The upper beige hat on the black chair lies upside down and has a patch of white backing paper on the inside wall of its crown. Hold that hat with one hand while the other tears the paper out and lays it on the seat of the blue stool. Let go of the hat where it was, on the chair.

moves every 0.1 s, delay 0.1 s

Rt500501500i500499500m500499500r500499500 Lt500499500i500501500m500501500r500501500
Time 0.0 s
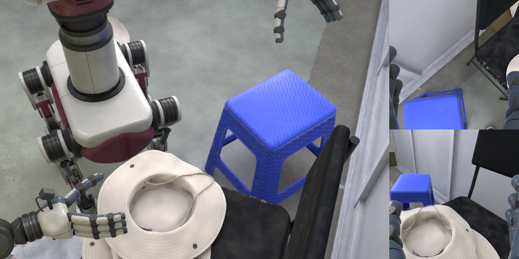C551 R455716377590507544544484412126t500425645i523574647m500574647r477574647e371655398 L569669470536573442410511459126t500576645i523426647m500426647r477426647e555651579

R498504503497500500500t500509500i500491500m500491500r500491500 L495506497500502501500t500491500i500509500m500509500r500509500
R494509507493501501500t500512500i500488500m500488500r500488500 L488516493499505502500t500488500i500512500m500512500r500512500
R490515511488501502500t500511500i500489500m500489500r500489500 L481526488499509504500t500489500i500511500m500511500r500511500
R487519513485502502500t500508499i500490499m500490499r500490499 L476532485498511505500t500491500i500511500m500511500r500511500
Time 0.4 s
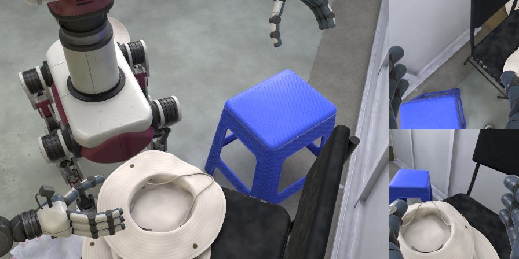C551 R453719379590511542544479413112t500434646i523564647m500564647r477564647e369655398 L566673468531573440408509463113t500567645i523436647m500436647r477436647e555651579

R487522515483502502500t500507499i500489499m500489499r500489499 L472537483498512506500t500493500i500511500m500511500r500511500
R486523517481502502500t500506500i500489500m500489500r500489500 L470539482498513506500t500494500i500511500m500511500r500511500
R485523517481501503500t500507500i500488500m500488500r500488500 L470540481498514506500t500494500i500511500m500511500r500511500
R484524517481502503500t500507500i500487500m500487500r500487500 L470541481497514506500t500493499i500511500m500511500r500511500
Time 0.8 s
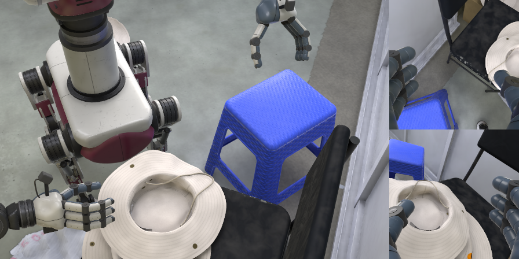C551 R448728385591523535542458419092t500441645i523551647m500551647r477551647e361652398 L554689460514574434402501480092t500559646i523449647m500449647r477449647e556650578

R485524517481502503500t500508500i500488500m500488500r500488500 L468540481497513506500t500492499i500511500m500511500r500511500
R485524518481502503500t500509500i500488500m500488500r500488500 L467539481498513506500t500491500i500512500m500512500r500511500
R484525518481502503500t500510499i500488500m500488500r500488500 L466536480498512506500t500491500i500512500m500512500r500512500
R484525518481502503500t500510500i500488500m500488500r500488500 L464534479498510505500t500490500i500512500m500512500r500512500
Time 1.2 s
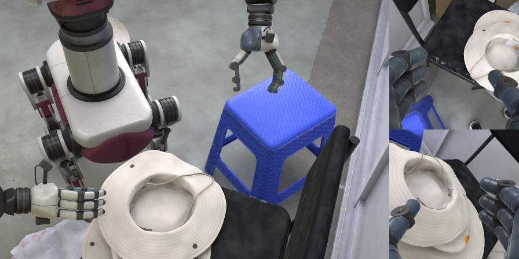C551 R441739393591535524542439432070t500449645i523537647m500537647r477537647e350653401 L540705452495572431400492499071t500551645i523462647m500462647r477461647e561646569

R484525518481502503500t500511500i500494500m500494500r500494500 L460530479499509504500t500490500i500512500m500512500r500512500
R485524517481501502500t500510500i500495500m500495500r500495500 L458528479499508504500t500490500i500513500m500513500r500513500
R485525518481502502500t500511500i500496500m500496500r500496500 L456527479499507503500t500489500i500513500m500513500r500513500
R486525518481502502500t500512500 L456527478499507503500t500488500i500506500m500506500r500508500
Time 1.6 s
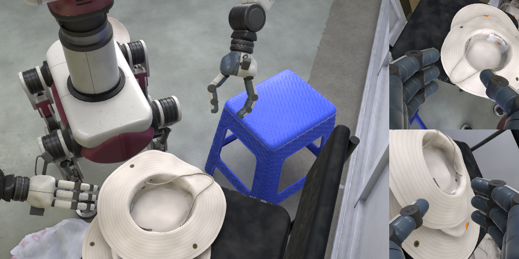C551 R435749400590543511542424451049t500461645i523528647m500528647r477528647e339659406 L524717443483570431401487511046t500540645i523476647m500476647r477476647e569639547

R485524518481502502500t500502500i500499500m500499500r500499500 L455526478498507504500t500488500i500506500m500506500r500506500
R485524518481502502500t500507498i500495499m500495499r500495499 L456526478498507504500t500487500r500504500
R485524518482502502500t500505500i500499500m500499500r500499500 L457525479499506503500t500487500e493530456
R487522516483502502500t500505500e476534542 L459524479499506503500t500496499i500503499m500503499r500503499
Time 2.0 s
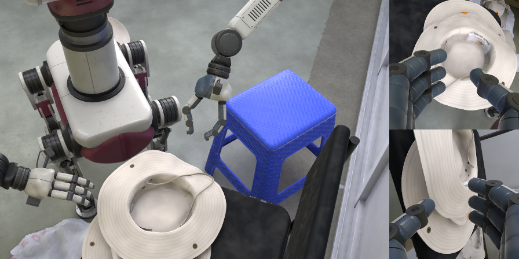C551 R429760407588547496544415471038t500468645i523524646m500524646r477524646e327671418 L505729434473568432404482521026t500527646i523483647m500483647r477483647e570646523

R488520514484502502500t500501500e477535547 L460524479498506503500t500497500i500501500m500501500r500501500
R489517513486502502500t500509498i500496499m500496499r500496499e481532548 L459525479498506503500t500495498i500502499m500502499r500502499
R491513509490502501500t500502500i500501500m500501500r500501500e488524538 L458526478499507503500t500487496i500506498m500506498r500505498
R495507504495501500500e494513521 L458526478499507503500t500497500i500501500m500501500r500500499
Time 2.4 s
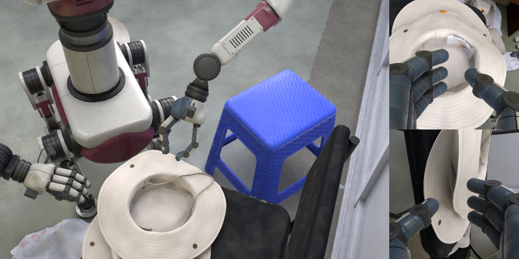C551 R424768412587547485546412489031t500474644i523523646m500523646r477523646e318685435 L487739426464566434407478530018t500521645i523485646m500485646r477485646e565659507

Re498505507 L461527478498507503500t500494498i500503499m500503499r500502499
L466528479498507503500t500502502i500497501m500497501r500497501
L473527481498508503500
L482526485498508503500
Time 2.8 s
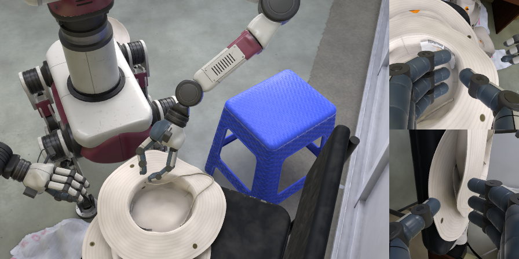C551 R423769413587547483546412491033t500474645i523525646m500525646r477525646e317688441 L471750417454563437412475540011t500516644i523487646m500487646r477486646e555671493

L491521489499506503500
L497511495
hold
hold
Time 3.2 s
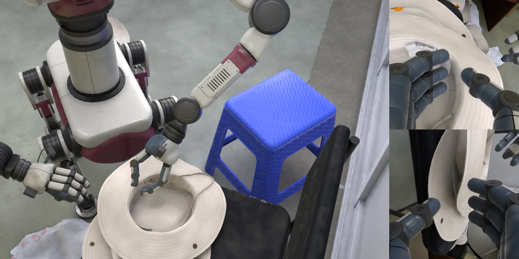C551 R423769413587547483546412491033t500474645i523525646m500525646r477525646e317688441 L467757414447560440416472547014t500517645i523485646m500485646r477485646e550677490

hold
R508502498 L499504498t500502500i500497500m500497500r500498500
R516504496 L498508497
R522506494t500504499i500498500m500498500r500498500 L497512496i500498500m500498500r500498500
R524507493t500503500i500497500m500497500r500497500e517515498 L497513495
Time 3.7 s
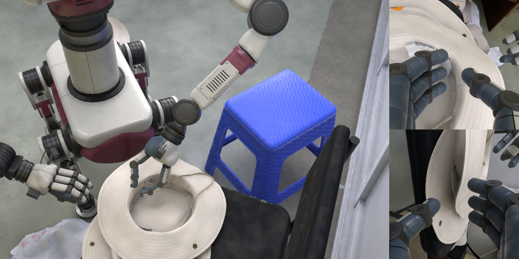C551 R427769412587547483546411491033t500474645i523525646m500525646r477525646e319690440 L467759413447560440416473546017t500518645i523483647m500483647r477484646e549679489

R525505494t500505499i500498500m500498500r500498500e518515499 L495514495
R524504495t500511497i500494499m500494499r500494499e517513498 L495515495
R523502495t500501500i500499500m500499500r500499500e516511496 L496515496
R521502496t500506498i500496499m500496499r500496499e515509496 L497514496
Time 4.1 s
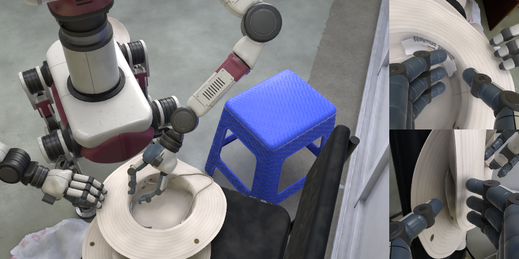C551 R437772409587547483546412491025t500479644i523522646m500522646r477522646e326695439 L465765411447560440416473546019t500519645i523483647m500483647r477483646e545683489

R518501496t500499502i500498501m500498501r500498501e513507496 L498512495
R514500497t500503500i500498500m500498500r500498500e511505497 L498511495
R508500498t500512496i500494498m500494498r500494498 L498509496
Rt500501500i500499500m500499500r500499500 L500508496
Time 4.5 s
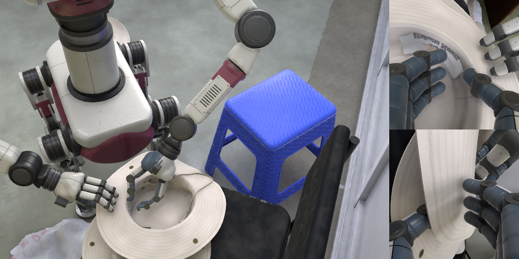C551 R444772408587547483546412491019t500482644i523519646m500519646r477519646e332699437 L464770409447560440416472547019t500519645i523483647m500483647r477483646e541688488

Rt500507498i500495499m500495499r500495499 L500508496
Rt500493503i500502502m500502502r500502502 L499507495
R500500500i500501501m500501501r500501501 L500506494
L500505495
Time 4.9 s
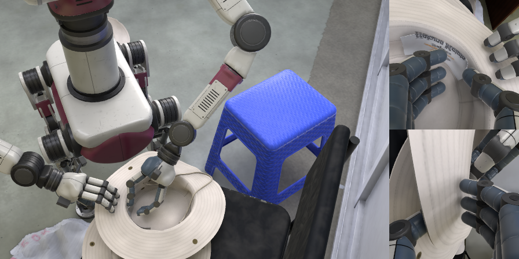C551 R445772408587547483546412491010t500487643i523515646m500515646r477515646e333699437 L464773407447560440416472546019t500519645i523483647m500483647r477483646e538690488

Ri500501500m500501500r500501500 L500504495
L500503494
L500503494
L500502496
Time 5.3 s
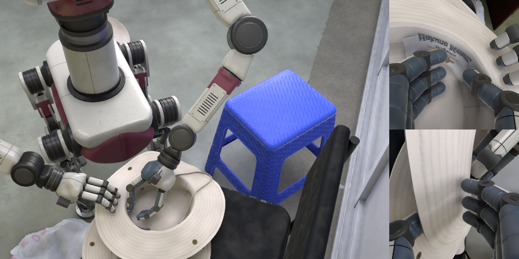C551 R445772408587547483546412491018t500481645i523517647m500517647r477517647e333699437 L464775405447560440416473546019t500519645i523483647m500483647r477483646e536691487

hold
L500500499
hold
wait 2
L500499503
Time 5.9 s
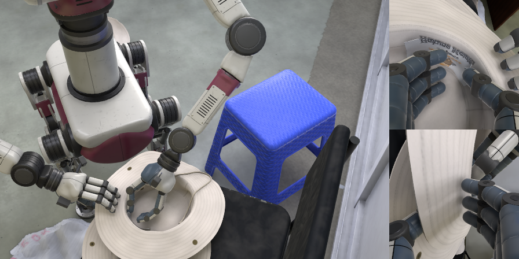C551 R445772408587547483546412491019t500481645i523517647m500517647r477517647e333699437 L464776404447560440416473546019t500519645i523483647m500483647r477483646e536691486

L500497505
L500495507
L500493508t500500499
L500492508
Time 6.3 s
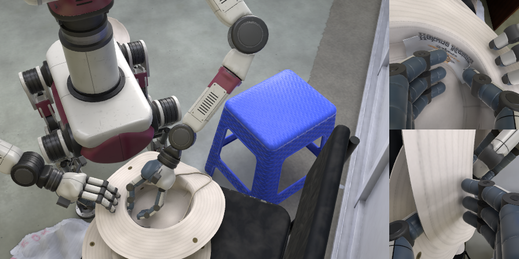C551 R445772408587547483546412491019t500481645i523517647m500517647r477517647e333699437 L464774406448560440416473546019t500519645i523483647m500483647r477483646e537690487

L500492507t500501500
L500493506t500500501
L500494505
hold
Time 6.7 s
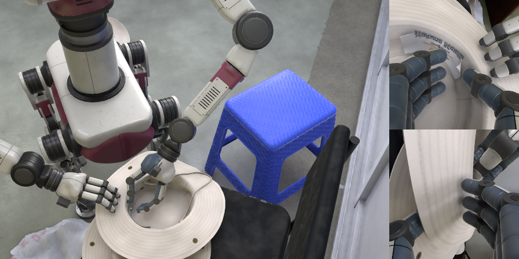C551 R445772408587547483546412491019t500481645i523517647m500517647r477517647e333699437 L464771409447560440416473546019t500519645i523483647m500483647r477483646e540688488

hold
L500500500
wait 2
L500501499499504500500
L500502498497508501500
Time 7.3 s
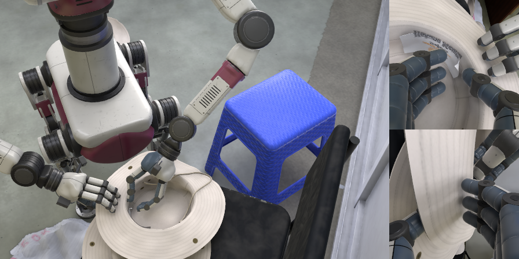C551 R445772408587547483546412491019t500481645i523517647m500517647r477517647e333699437 L464770409447560440416473546018t500519645i523483647m500483647r477483646e541688489

L500502496496512501500
L500503496496514501500
R500500500 L500502495496516501500
L500503496496517502500
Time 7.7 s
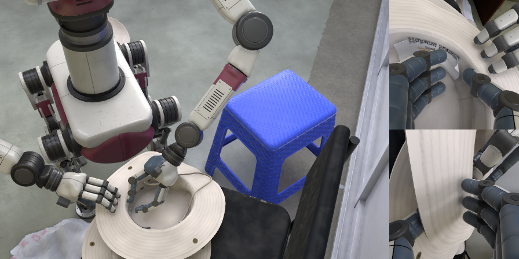C551 R445772408587547483546412491019t500481645i523517647m500517647r477517647e333699437 L464771408438557446424474560018t500519645i523483647m500483647r477483646e540688487

L500503495495517502500
L499504496495517502500
L499504495495517501500
L499503494495517501500
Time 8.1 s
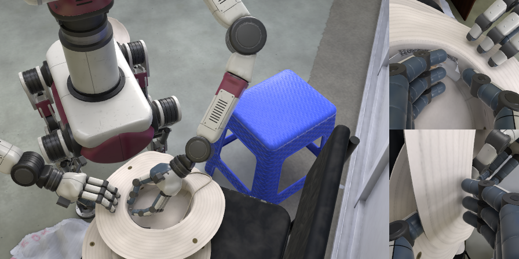C551 R445772408587547483546412491019t500481645i523517647m500517647r477517647e333699437 L463772407425552459442477578018t500519645i523483647m500483647r477483646e535690484

L499504494495516501500
L498504494496515501500
L498504494497512501500
L498502494498509501500
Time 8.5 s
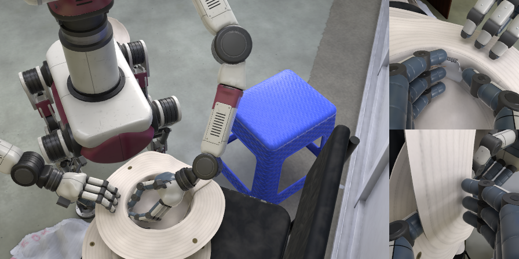C551 R445772408587547483546412491019t500481645i523517647m500517647r477517647e333699437 L463774405416548475462482591018t500519645i523483647m500483647r477483646e524692477

L498502495498505500500
L498501496499503500500
L499501498
hold
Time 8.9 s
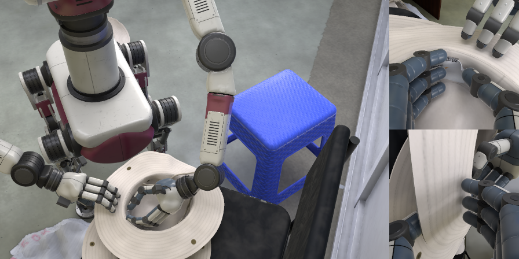C551 R445772408587547483546412491019t500481645i523517647m500517647r477517647e333699437 L462775403414547481471485595018t500519645i523483646m500483647r477483646e515694473

hold
hold
L500499499498504498500
L499498499495509497500
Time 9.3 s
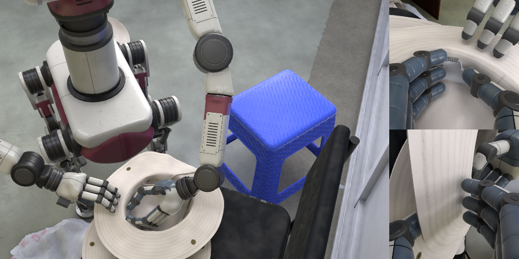C551 R445772408587547483546412491019t500481645i523517647m500517647r477517647e333699437 L462775403414547482472485595018t500519645i523483646m500483647r477483646e514694472

L497497498493512496500
L496498498493512496500
L496498498495510496500
L497499499497506497500e467501491
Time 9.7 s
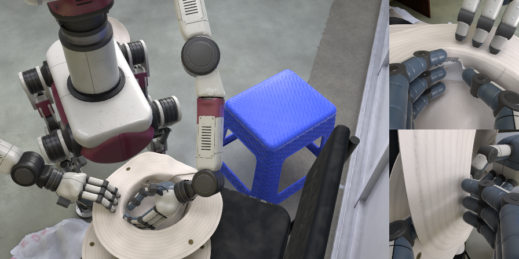C551 R445772408587547483546412491019t500481645i523517647m500517647r477517647e333699437 L461774402414550491487495599018t500519645i523483646m500483647r477483646e506693468

L498499499499503499500
hold
hold
L500500499500500500500
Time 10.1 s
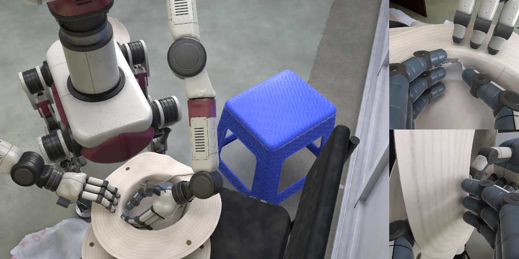C551 R445772408587547483546412491019t500481645i523517647m500517647r477517647e333699437 L461773402415552494491497600018t500519645i523483646m500483647r477483646e498693466

L500500499
Li500499500
hold
Li500499501
hold
L500500500499501500500t500495499i500504500m500505500r500504500
